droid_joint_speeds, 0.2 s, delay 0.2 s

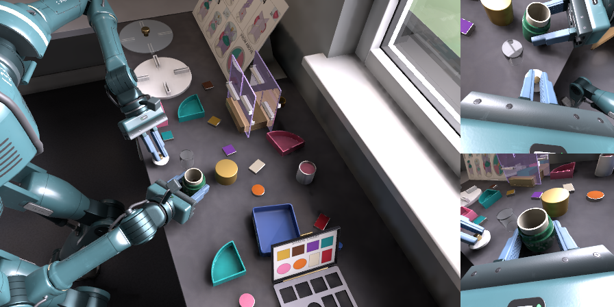R joints 6 2 -27 107 -140 51 -36, 458 68 770, 50 79 -36, 84 -54 0, 57. L joints 54 71 -83 138 -138 42 30, 365 143 785, 44 -51 -74, -75 -66 0, 12. Torso joints 289. Base. Camera 510 -493 1631, 4 61 -79, 100 1 5

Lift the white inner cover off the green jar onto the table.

[0.00, 0.00, 0.00, 0.00, 0.00, 0.00, 0.00, 0.56, -0.01, 0.00, 0.00, -0.01, -0.01, -0.01, 0.00, 1.00, 0.000, 0.000, 0.000, 0.00]
